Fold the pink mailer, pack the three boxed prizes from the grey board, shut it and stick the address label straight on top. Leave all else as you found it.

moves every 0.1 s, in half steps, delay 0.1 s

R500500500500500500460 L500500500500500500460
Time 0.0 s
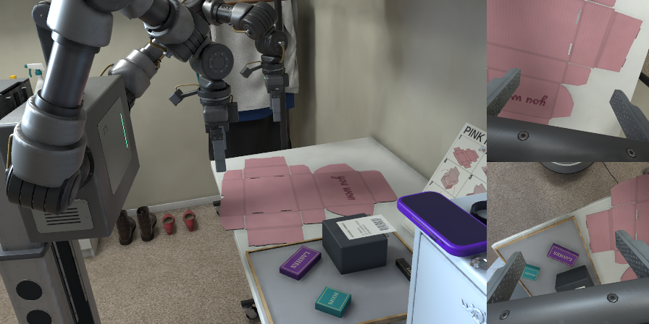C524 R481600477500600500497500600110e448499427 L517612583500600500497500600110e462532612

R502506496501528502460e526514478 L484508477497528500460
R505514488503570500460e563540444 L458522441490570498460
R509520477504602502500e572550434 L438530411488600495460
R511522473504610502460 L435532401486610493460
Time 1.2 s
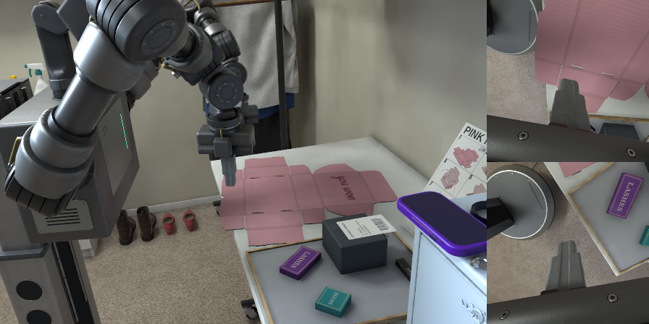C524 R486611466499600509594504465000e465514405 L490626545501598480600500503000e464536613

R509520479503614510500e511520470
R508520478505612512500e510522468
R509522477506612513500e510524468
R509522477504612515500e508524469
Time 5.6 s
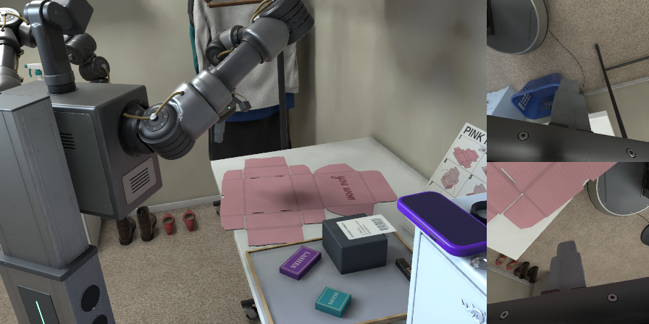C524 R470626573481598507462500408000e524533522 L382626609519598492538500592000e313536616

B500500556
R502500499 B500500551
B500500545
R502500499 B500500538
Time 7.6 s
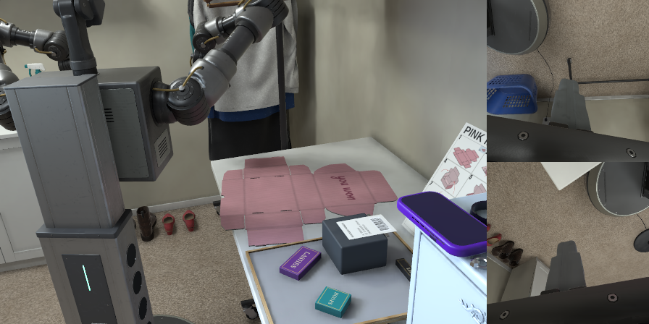C524 R452626627479598502486499401000e516534593 L358626640520598497514500599000e287536626

B500500477
L504502505 B500500468
R504502505 B500500460
L504498499 B500500453
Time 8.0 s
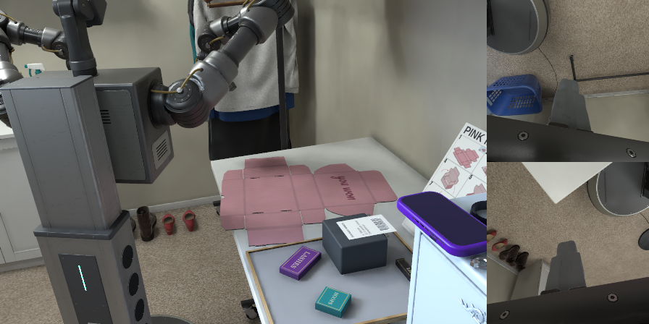C524 R461626621480598504477499403000e521533582 L368626643520598495523500597000e296536635

B500500447
B499500439
B499500434
R502502499 B500500429
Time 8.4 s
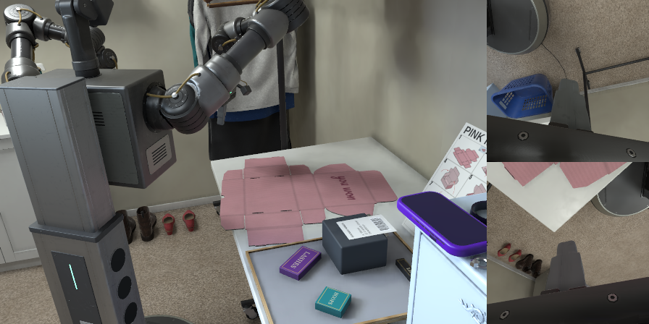C524 R476626607481598508461500408000e528533558 L389626644519598492539500592000e317536650

B501500425
L502500499 B500500421
B500500418
B500500416
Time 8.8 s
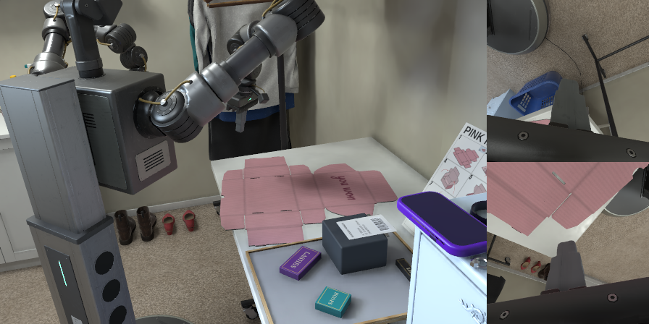C524 R492626585483598512441500420000e532534526 L415626642516598488559500580000e347536664

B500500416
R500498500 B500500416
B500500417
B500500419
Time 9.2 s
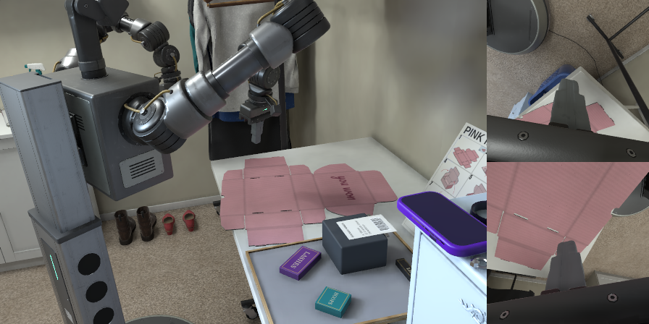C524 R502626558487598516423500437000e526534491 L443626632513598484577500563000e382536671

B500500421
B500500424
B500500430
L498500501 B500500435
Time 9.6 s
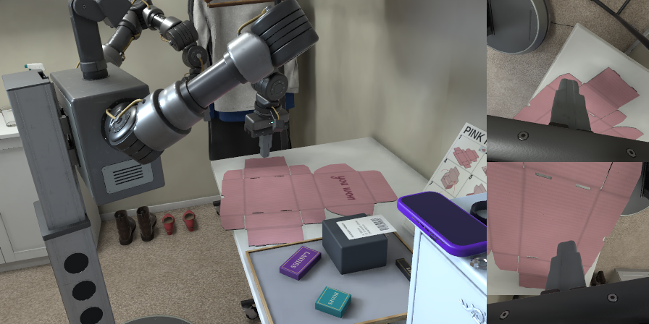C524 R506626532490598519410500456000e514534462 L464626618509598482590500544000e414536669

R498500501 B500500440
B500500447
B500500453
B500500461
